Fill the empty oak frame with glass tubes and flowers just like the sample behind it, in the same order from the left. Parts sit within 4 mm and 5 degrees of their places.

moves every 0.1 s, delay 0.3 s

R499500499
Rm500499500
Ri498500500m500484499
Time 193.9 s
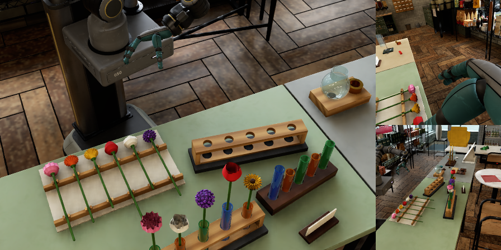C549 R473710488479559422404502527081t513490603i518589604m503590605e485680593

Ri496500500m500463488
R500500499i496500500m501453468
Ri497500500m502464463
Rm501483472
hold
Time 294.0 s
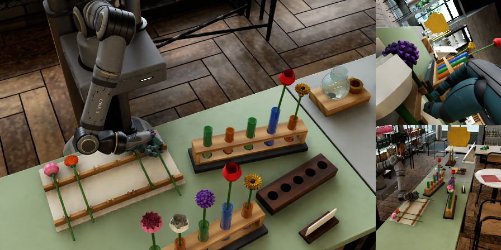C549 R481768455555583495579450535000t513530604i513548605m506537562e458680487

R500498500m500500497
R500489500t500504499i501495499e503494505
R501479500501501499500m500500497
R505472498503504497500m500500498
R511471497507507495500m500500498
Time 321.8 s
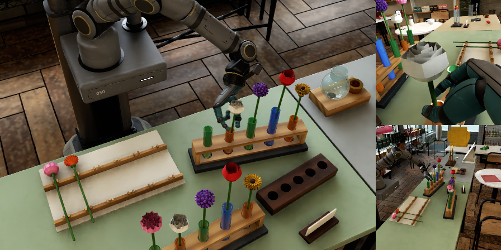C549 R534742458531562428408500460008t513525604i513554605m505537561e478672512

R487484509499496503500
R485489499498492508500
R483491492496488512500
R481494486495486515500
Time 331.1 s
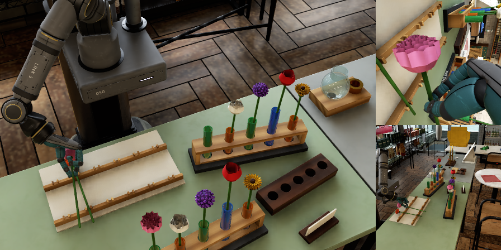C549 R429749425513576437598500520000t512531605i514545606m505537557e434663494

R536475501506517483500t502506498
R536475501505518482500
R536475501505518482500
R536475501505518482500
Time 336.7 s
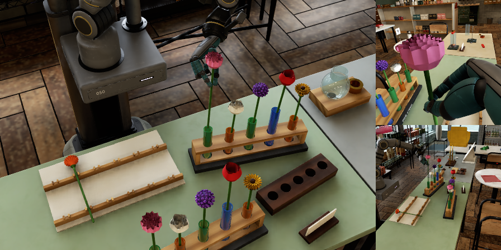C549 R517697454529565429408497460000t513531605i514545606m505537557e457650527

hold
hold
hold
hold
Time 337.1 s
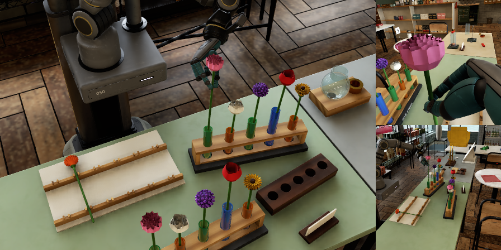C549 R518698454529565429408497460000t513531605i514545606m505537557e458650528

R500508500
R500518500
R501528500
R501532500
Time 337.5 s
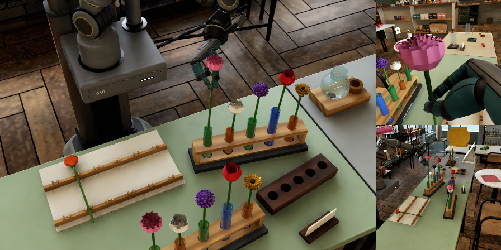C549 R518698454529565429408498460000t513531605i514545606m505537557e458650528

R501535500
R500536500
R499536500
R499535500
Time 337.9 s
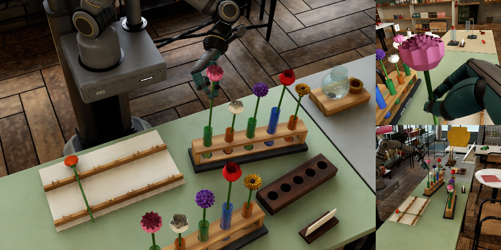C549 R518708454529565429408497460000t513531605i514545606m505537557e460652527

R499530499
R499524499
R499516499501500500500
R499510500
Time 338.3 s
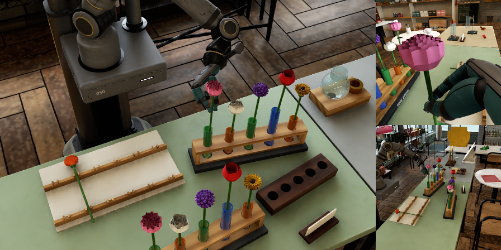C549 R518721454529565429408497460000t513531605i514545606m505537557e464655525

R499506500
R499504500
R499503499
hold
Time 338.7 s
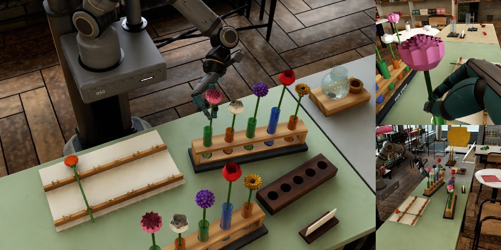C549 R518727454529565430408498460000t513531605i514545606m505537557e467657523

R499501499
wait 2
Rt500503499i500498499
Rt499500500i500501500
R500500499t500499500
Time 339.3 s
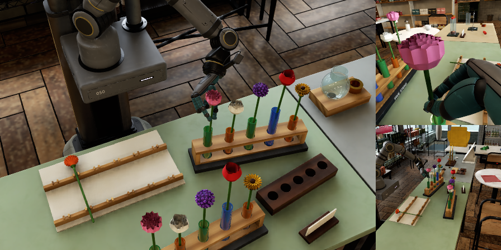C549 R518728454529565430408498460000t513531605i514545606m505537557e468657523

Rt500498500i500501500
Rt500497500i500502500
Rt500497500i500503500
Rt500494500i499508500m500500502
Rt500496500m500499503
Rm500499503
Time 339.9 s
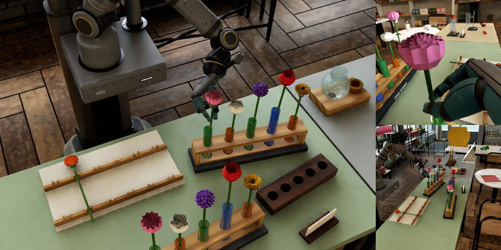C549 R518728454529565430408498460001t513529605i514547606m505537557e468657523

Rm500500503
hold
hold
R498497503m500500501
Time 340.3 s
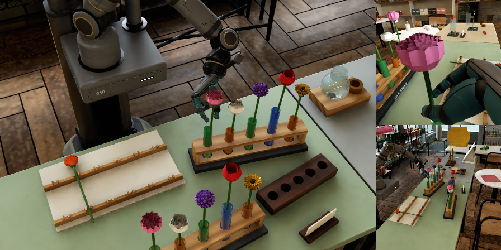C549 R518728454529565430408498460008t513524605i513553606m505536560e468657523

R495492508
R492484517t500496500i500504500
R488477525t500490500i500510500
R486474530t500487500i500513500
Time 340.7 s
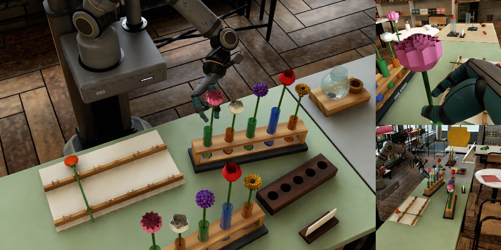C549 R518728455529565430408498460009t513524605i513554606m505537562e468657523

R486474530500500500500
R488479525
R491485518
R494491510
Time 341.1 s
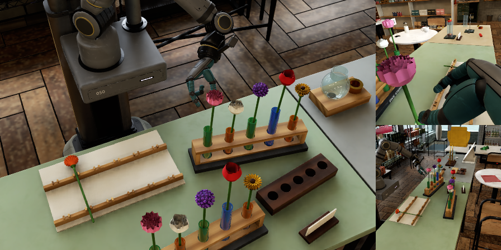C549 R514720464529565430408498460024t513514605i513565606m505536562e461652528

hold
hold
hold
hold
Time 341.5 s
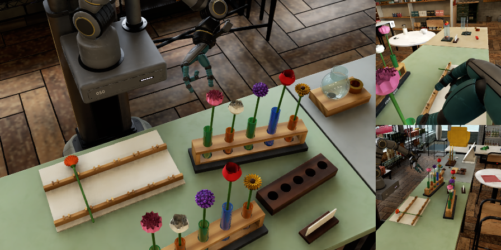C549 R511715470529565430408498460029t513511605i513568606m505536562e455649532

hold
hold
hold
hold
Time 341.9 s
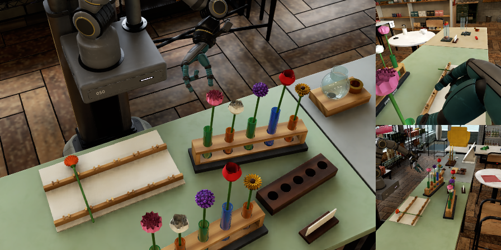C549 R511715470529565430408498460029t513511605i513568606m505536562e455649532

hold
hold
hold
hold
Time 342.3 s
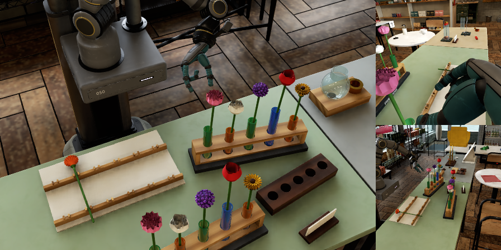C549 R511715470529565430408498460029t513511605i513568606m505536562e455649532

done
